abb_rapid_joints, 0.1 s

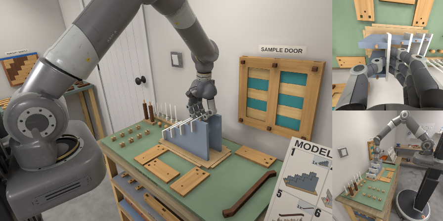R joints 4 43 22 93 -26 54 -95, 638 147 211, -1 11 -99, -19 98 11, 1, tips 0 -13 175, 30 11 177, 0 11 177, -30 11 178. Torso joints 881. Base. Camera 93 -557 647, 43 81 -41, 86 -50 -11
MoveAbsJ [4.4,43.1,21.9,93.2,-26.3,53.5,-94.6], vmax, fine, tool0;
g_MoveTo 0.5;
Set_thumb [0.0,-13.0,174.9];
Set_index [30.3,10.9,177.4];
Set_middle [0.0,10.9,177.4];
Set_ring [-30.3,10.8,177.6];
Set_torso [880.7];
Set_base [0.0,0.0,0.0];

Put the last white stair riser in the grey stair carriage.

MoveAbsJ [4.3,43.3,21.8,93.2,-26.3,53.3,-94.4], vmax, fine, tool0;
g_MoveTo 2.9;
Set_thumb [0.0,-22.0,178.9];
Set_index [30.3,23.9,182.4];
Set_middle [0.0,21.9,181.4];
Set_ring [-30.3,23.8,182.6];
